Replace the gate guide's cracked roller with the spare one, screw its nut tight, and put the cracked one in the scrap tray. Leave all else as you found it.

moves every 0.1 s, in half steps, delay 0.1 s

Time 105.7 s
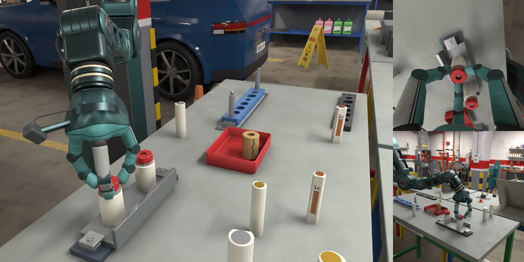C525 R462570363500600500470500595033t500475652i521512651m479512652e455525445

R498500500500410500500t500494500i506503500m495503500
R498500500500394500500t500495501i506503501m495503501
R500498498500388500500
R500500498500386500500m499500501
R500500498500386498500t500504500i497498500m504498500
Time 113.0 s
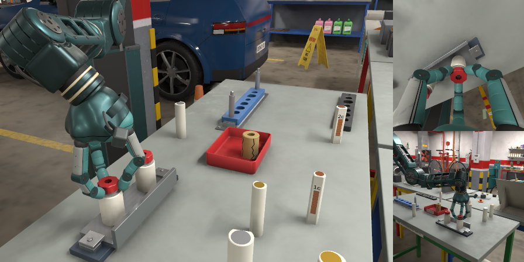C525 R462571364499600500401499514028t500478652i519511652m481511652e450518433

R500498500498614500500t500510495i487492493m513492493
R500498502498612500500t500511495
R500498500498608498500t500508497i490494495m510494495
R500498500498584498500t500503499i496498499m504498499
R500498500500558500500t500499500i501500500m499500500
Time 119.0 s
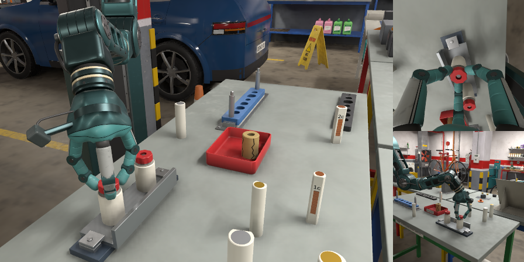C525 R462571364500600500474501596031t500476652i521512652m479512652e455525446

R500500502500472502500i502501500m499501500
R500500502500438502500t500495500i504503500m496502500
R500500500502416500500t500494500i505503500m494503500
R500502500502406500500i505503500
R500500500500402500500
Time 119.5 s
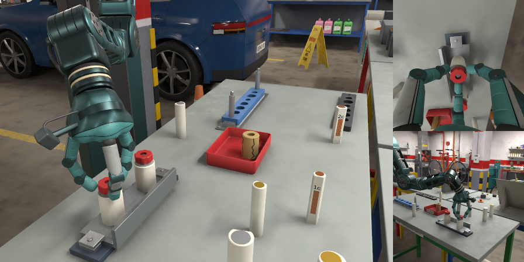C525 R462571364499600500435499576042t500470652i525514652m475515652e452523441

R500500500500402498500t500502500i499499500m501499500
R500500498500404498500t500504500i496498500m506496500
R500500498500406500500t500504500i495497500m508496500
R500498500500424500500t500504500m503498500
R500498500500448500500t500504500i497498500m503498500
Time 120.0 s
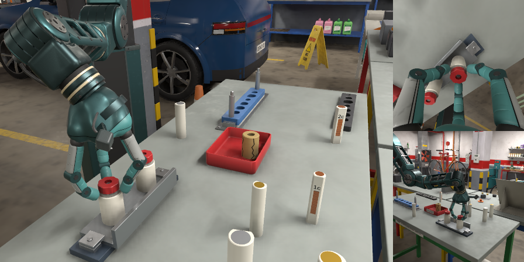C525 R462571364500600500400500500035t500473652i523513652m479512652e450515429

R500500500500474500500t500504500i497498500
R500500500502494500500t500506498i492496497m508495497
R500500500500528500500t500515493i481489490m519489490
R500500500500562500500t500521489i474485484m527485483
R500500500500586500500t500519490i477487486m524486485
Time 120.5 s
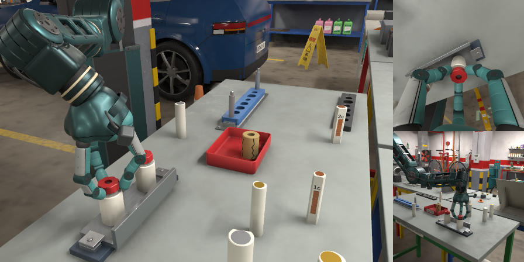C525 R462571364500600500400500497028t500477652i520511651m481511651e450516430

R498498500500594500500t500517492i478487487m522487487
R498498500500596500500
R498498500500598500500
R498498500498598500500
R498498502498594500500t500513494i482490491m518490490
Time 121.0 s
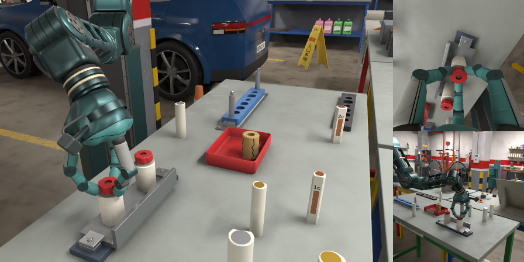C525 R462571364500600501432500573027t500478651i519511651m482511651e453524442

R498498500498576500500t500505498i493496497m507496497
R498498500500550500500t500499500i501500500m499500500
R498498500500526502500
Rt500499500i501501500m499501500
R500500502500502500500t500498500i502501500m499501500
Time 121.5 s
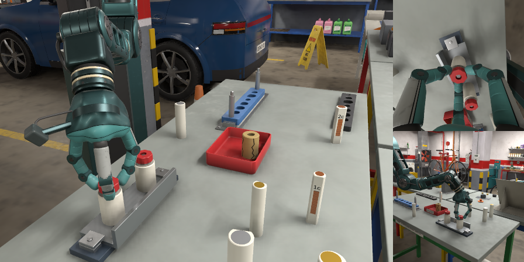C525 R462571363500600500475500597032t500475652i521512652m479512652e455525445

Rt500495500i504503500m495503500
Rt500494500i505503500m494503500
R500500500
R500500500500494500500i503502501
R500500500500462500500
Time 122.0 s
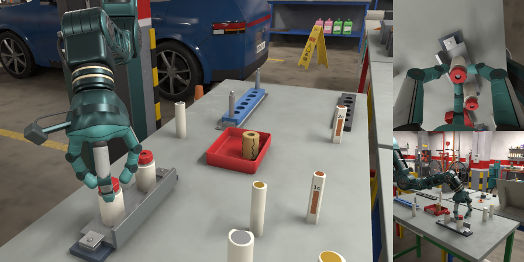C525 R462571364500600500475500597044t500469652i526515652m474515652e455525446

R500500500502424500500
R500500500500396500500
R500500500500384500500t500501500i498499500m501499500
R500500498500380500500t500507500i493496500m506496500
R499498496500382500500t500511500i490494500m510494500
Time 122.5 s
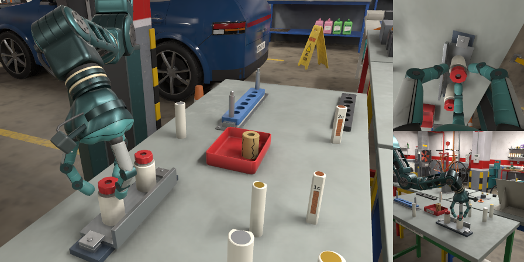C525 R462571364499600500414499550044t500469652i526515652m474515652e451520436

R500498498500406498500t500504500i497498499m503498499
R500500500500436498500t500511496i484491493m515491493
R500500502500466500500t500522488i471483481m528484482
Rt500531481i462478469m536479472
R502498502500510500500t500530482i463478470m534480473
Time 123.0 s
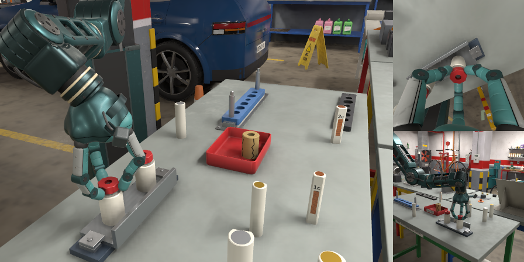C525 R462571364500600500400500490027t500478651i519511652m482510651e449514428

R502498502500528500500
R502498502500548500500i464479471m534480474
R502498500500566500500
R502498500500574500500
R502498500500576500500
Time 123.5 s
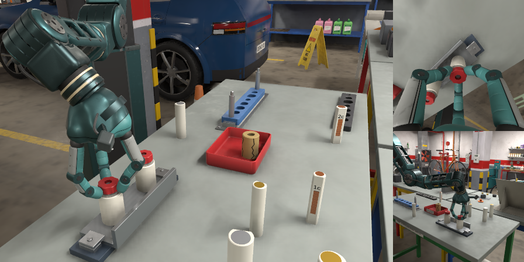C525 R462571364500600500404500527026t500478651i518511651m482510650e450519435

R502498500498574500500t500527485i467480476m531482478
R502498500498574500500t500524487i470482479m527484481
R502498500498574500500t500527485i467480475m531482478
R502498500500572500500i467480476m530482478
R500498500500562500500i467480475m531482478
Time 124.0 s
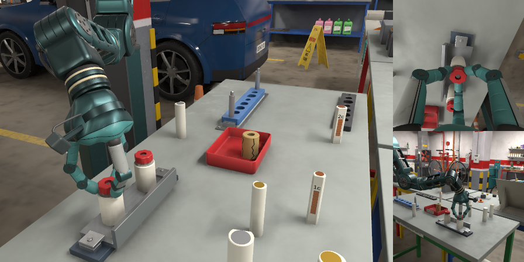C525 R462571364500600500441500581026t500478651i519511651m482510651e453524444

R500498500500552500500t500530482i464478471m534480474
R500498500498538500500i465478471m534480474
R500498498498528500500i465478471
R500496498500518500500i465478472m533480474
Rt500530482i465478472
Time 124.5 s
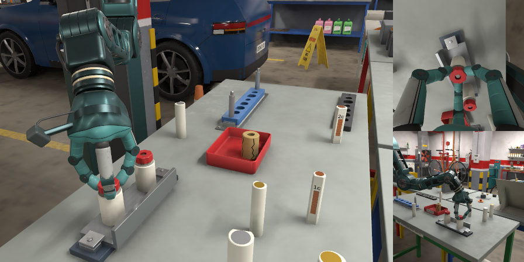C525 R462571364500600500473500596026t500477651i518510651m483510650e455526446

Ri466478472m532481475
Ri466478472m532480475
Rt500525486i471482479m527484481
Rt500510496i488492494m511493495
Rt500499500i500500501m500500501
R499494496t500499500i501500500m499500500
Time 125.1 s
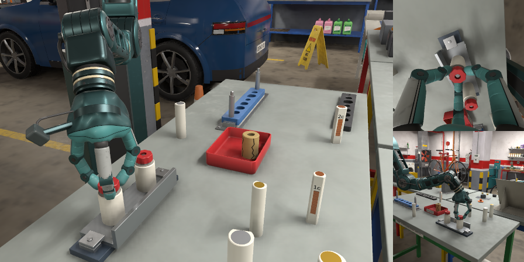C525 R462571364500600500475500597028t500475652i519511652m482511651e455526446

Rt500499499i501501499m499501499
Rt500499500i501501499m499500499
Rt500499500m501500499
R500492500t500493501i508505501m494503500
R500480502t500488501i514508501m488507500
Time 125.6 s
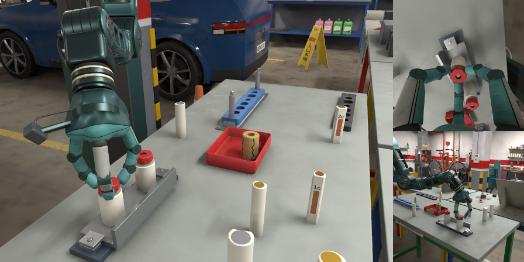C525 R462570364500600500476500597036t500472652i522513652m478513651e455525445

R499460506496496501500t500490501i511506501m487507501
R500444510492492502500t500499500i502501500m497502501
R498442521484486503500t500497500i502501500m497502501
R498448529477478507500t500493500i506503500m495503500
R499460535473474507500
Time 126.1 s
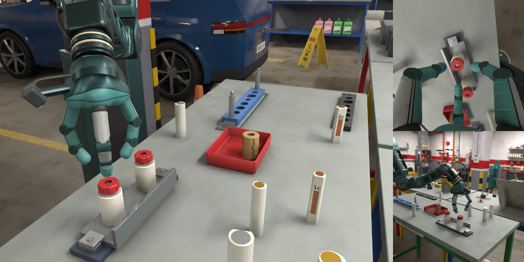C525 R462557367498599488466511594061t500461652i533519653m467519653e455528451

R499468535473474505500
R497472535473474505500
R498474533473474505500
R498474531473476505500
R498474531473476505500
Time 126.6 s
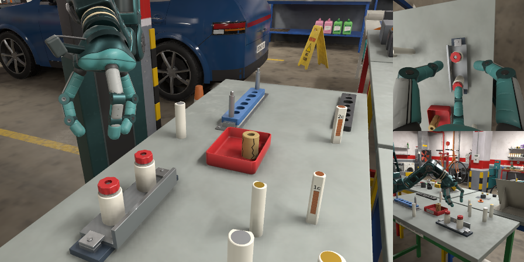C525 R461549375499593463445531578069t500457652i537522652m463521652e453532468

R498476531474476505500
R498478529476478505500
R498484521482484503500
R498490511490490502500
R499496504496496501500
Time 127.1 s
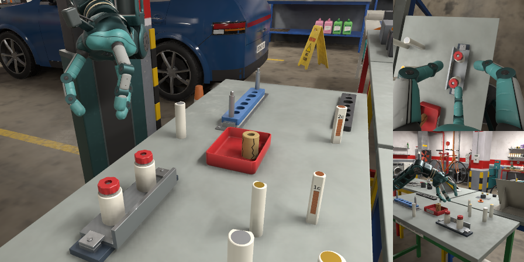C525 R461543381503584446432541561070t500457652i537522652m463521652e454533480

R500500502498498500500
hold
hold
R500500500
hold
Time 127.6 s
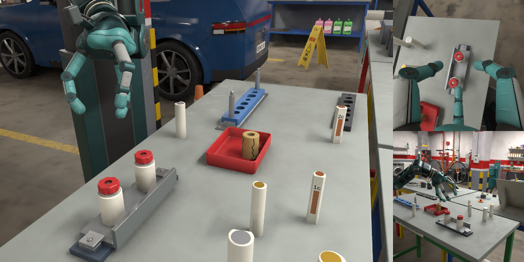C525 R461543381503584445431542560070t500457652i537522652m463521652e454533481

hold
hold
hold
hold
hold
